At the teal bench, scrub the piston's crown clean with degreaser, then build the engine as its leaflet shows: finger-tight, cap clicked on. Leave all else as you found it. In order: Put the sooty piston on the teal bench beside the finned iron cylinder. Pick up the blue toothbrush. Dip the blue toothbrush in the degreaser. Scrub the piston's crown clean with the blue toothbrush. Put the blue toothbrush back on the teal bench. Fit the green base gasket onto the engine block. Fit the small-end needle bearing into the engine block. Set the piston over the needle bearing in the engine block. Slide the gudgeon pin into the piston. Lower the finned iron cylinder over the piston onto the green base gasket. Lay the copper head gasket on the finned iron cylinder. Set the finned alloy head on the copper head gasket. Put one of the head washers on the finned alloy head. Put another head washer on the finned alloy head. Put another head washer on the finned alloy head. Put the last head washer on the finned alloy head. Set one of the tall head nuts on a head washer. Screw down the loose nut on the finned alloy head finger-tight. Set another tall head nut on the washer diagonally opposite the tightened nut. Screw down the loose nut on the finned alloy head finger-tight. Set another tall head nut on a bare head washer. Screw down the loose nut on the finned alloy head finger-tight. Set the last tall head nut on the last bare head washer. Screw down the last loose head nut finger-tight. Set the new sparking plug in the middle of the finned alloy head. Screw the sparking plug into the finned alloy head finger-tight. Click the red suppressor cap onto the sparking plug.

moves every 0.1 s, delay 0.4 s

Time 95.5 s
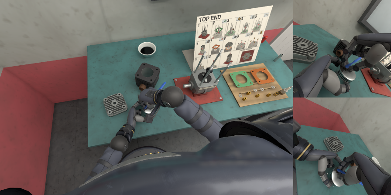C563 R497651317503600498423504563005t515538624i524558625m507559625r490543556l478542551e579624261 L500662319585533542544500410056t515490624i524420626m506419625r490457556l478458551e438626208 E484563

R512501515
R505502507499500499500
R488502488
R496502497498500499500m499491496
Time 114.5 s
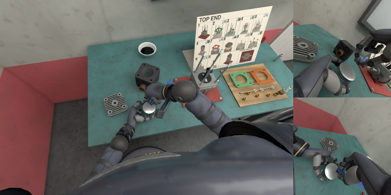C563 R505643321500600500423500563006t515538624i524558625m506559625r490543556l478542551e587620264 L501662320585532542544500410061t514493624i524417626m506416626r490457556l478458551e438626208 E484563

Lt500499500r500500504l500500502
Rt502519492i498489496 Lt500499500r500500502l501502503
Lr500500502
Lr500500502l501501503
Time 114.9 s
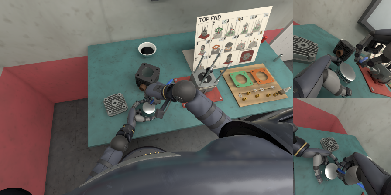C563 R505643321500600500423500563006t515538624i524558625m506559625r490543556l478542551e587620264 L501662320585532542544500410081t515502624i524406626m506406626r490458560l478459554e438626208 E484563

Lr500500502
R500499500 Lr500501501
R500495503498502503500 L499496499
R500490507495504507500 L498491499
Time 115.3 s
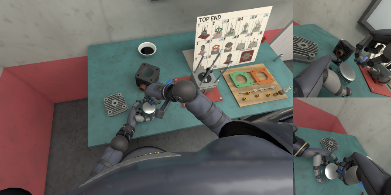C563 R505643321500600500423500563006t514538624i524558625m506559625r490543556l478542551e587620264 L501662320585532542544500410081t515501624i524405626m506406626r490459564l479461558e438626208 E484563

R500482511490506513500 L496484498
R501474516485508518500 L494476498
R501469519483510522500 L492471499500500499500
R501467520482511523500 L490468502500501498500
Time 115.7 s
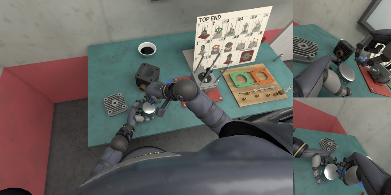C563 R505641322497600498424499565006t514538624i524558625m506559625r490543556l478542551e587620264 L501661319585532542544500410081t515501624i524405626m506406626r490460566l479461559e438626208 E484563

R501467520481512523500 L484463509500502494500
R501470519482511522500 L481462516500503492500
R500481512489507514500e489505501 L487476512499503494500
L495491504
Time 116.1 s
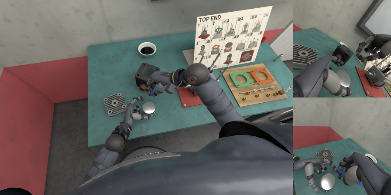C563 R504630328468593479434494575006t514538624i524558625m506559625r490543556l478542551e586620267 L498651319585532542544499410081t515501624i524405626m506406626r490460566l479461559e437625205 E484563

hold
R501500499500500500500
hold
L500501501
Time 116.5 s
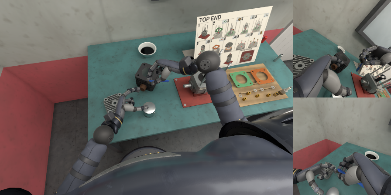C563 R504619334443576467445495584006t514538624i524558625m506559625r490543556l478542551e582622269 L492638323589525538540495409081t515501624i524405626m506405626r490460566l479461559e426625209 E484563

hold
R500493504496502505500 L495490505500501497500t500491500i500507500m500508500
R500481511489507515500 L484472515500503492500t500488500i500510500m500512500
R499472518483511521500t504519493m500491496 L476460523499505489500t500488500i500510500m500512500
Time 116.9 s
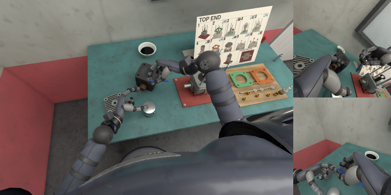C563 R504619334443576467445495584006t514538624i524558625m506559625r490543556l478542551e582622270 L492638323589525538540495409081t515501624i524405626m506405626r490460566l479461559e425625210 E484563

R499469520481512523500 L474456525498505488500t500489500i500510500m500512500
R499469519482511524500 L476457523498505488500t500489500i500511500m500512500
R500469517482511524500 L480458522499505489500t500490500i500511500m500513500
R498470515482511523500 L490467519499503491500t500491500i500511500m500506500
